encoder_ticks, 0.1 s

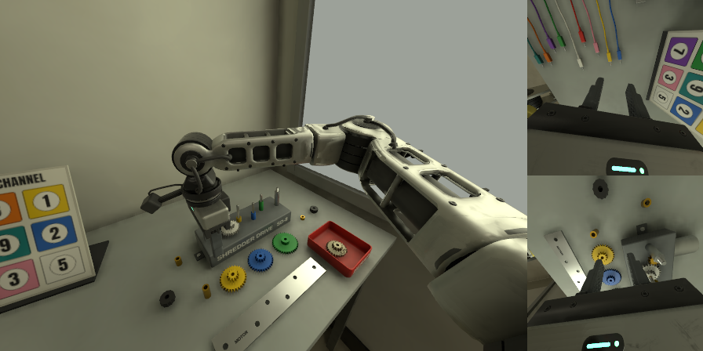R joints 100 25 -94 101 -81 89 -25, 417 -59 101, 0 0 -100, 98 18 0, 42. L joints 141 71 -126 106 -72 98 110, 382 366 183, 0 1 -100, 98 -21 0, 40. Torso joints 312. Base. Camera 122 -40 413, 79 -39 -47, -44 -90 0
3187,2338,978,3194,1130,3058,1759,42,3648,2853,615,3257,1225,3166,3297,40,312,0,0,2048

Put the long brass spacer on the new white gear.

3163,2309,963,3251,1099,3025,1832,42,3647,2853,615,3258,1225,3166,3297,40,312,0,0,2048
